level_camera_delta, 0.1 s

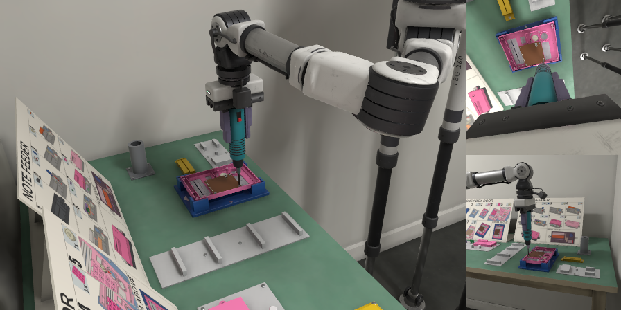R -11 415 842, 0 100 0, 91 0 41, 35. Base. Camera 581, -2 48 88, 100 5 0

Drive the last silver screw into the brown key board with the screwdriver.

R488478507500500500490 B500500500
